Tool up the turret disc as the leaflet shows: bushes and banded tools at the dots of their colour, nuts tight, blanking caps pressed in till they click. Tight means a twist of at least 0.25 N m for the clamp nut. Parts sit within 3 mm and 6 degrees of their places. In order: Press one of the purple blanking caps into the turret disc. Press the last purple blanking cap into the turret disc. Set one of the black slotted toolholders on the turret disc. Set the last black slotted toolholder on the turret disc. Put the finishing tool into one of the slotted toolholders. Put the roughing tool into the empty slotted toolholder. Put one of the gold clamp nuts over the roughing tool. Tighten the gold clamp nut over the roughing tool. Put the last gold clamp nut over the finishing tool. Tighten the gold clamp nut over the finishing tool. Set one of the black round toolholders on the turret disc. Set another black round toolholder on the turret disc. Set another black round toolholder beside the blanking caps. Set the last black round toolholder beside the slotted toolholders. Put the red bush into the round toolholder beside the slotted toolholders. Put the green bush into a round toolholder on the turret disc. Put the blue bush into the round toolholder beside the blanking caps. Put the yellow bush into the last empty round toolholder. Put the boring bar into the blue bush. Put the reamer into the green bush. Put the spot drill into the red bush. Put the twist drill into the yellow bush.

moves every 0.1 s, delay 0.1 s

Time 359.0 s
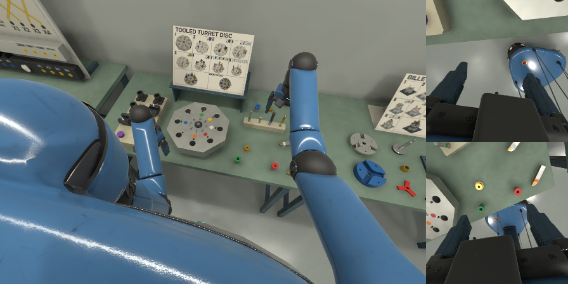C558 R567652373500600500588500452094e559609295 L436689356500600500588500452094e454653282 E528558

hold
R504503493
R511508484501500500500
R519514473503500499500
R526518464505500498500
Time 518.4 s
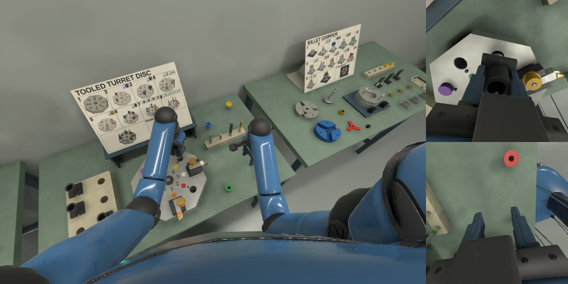C558 R539691344500600500543500410046e548654267 L459690355501600500595499468039e449644276 E489558

hold
L500505499500502501500
L501512498500503501500
L501513498
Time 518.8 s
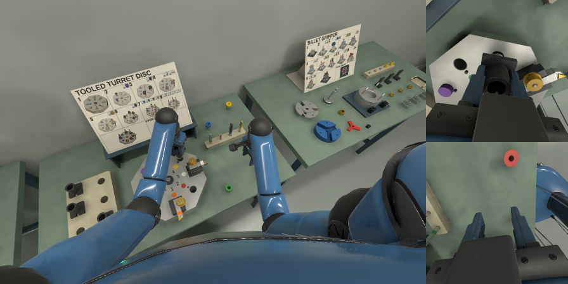C558 R539691344500600500543500410046e548654267 L459692355500600500594500467039e449644276 E489558

L500509499
L500511499
L501515499
L501517500
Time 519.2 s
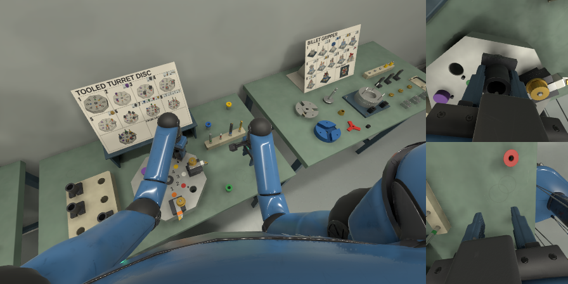C558 R539691344500600500543500410046e548654267 L459698355500600500594500466039e449644276 E489558

L500515500
L500512500
L501508499
L501503499
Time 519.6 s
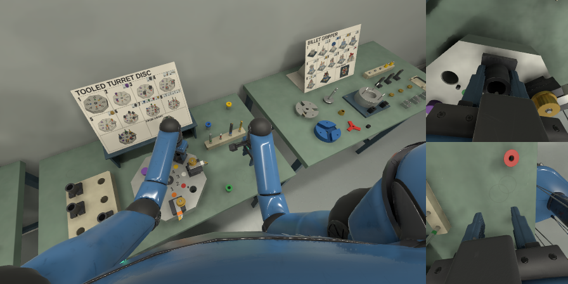C558 R539691344500600500543500410046e548654267 L459705355500600500594500466039e449644275 E489558

hold
hold
hold
L501502499500500500514
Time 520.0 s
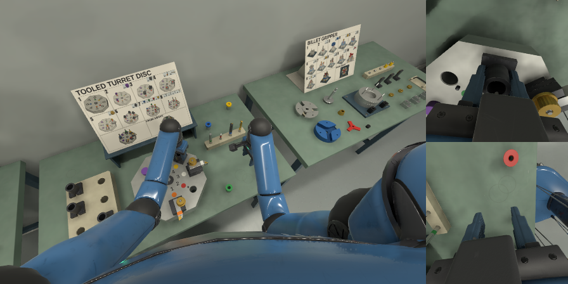C558 R539691344500600500543500410046e548654267 L459706355500600500594500466039e449644276 E489558

L501502499500500500513
hold
L500500500
hold
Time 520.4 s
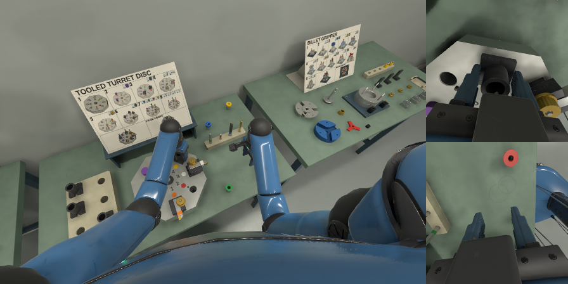C558 R539691344500600500543500410046e548654267 L459706355500600500594500466053e449644276 E489558

L500496499
L500486499
L499474499
L497464499
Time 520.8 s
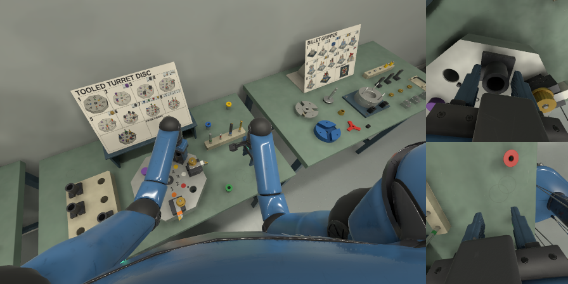C558 R539691344500600500543500410046e548654267 L459704355500600500594500466052e449644275 E489558

L492461497
L475467492
L457478486
L446491483
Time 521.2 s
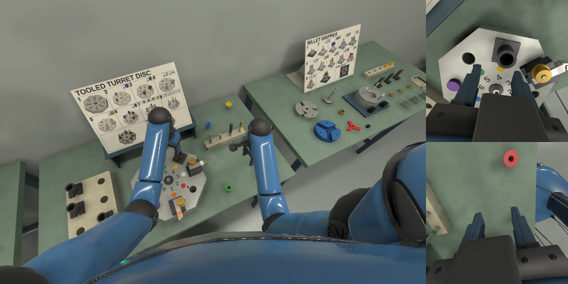C558 R539691344500600500543500410046e547654267 L451687352500600500594500466052e447645275 E489558

L443502482
L443507482
L443508482500500500503
L444509483
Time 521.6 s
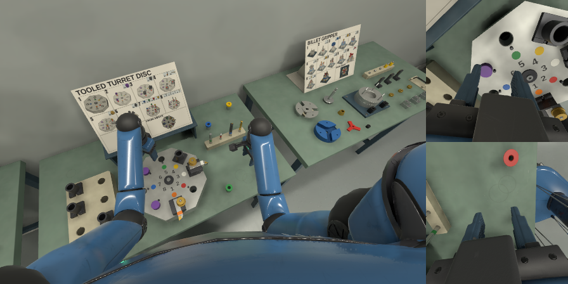C558 R539691344500600500543500410046e548654267 L426687345501600500594499466052e439647269 E489558

L444509482
L444509482
L443509482
L443509483
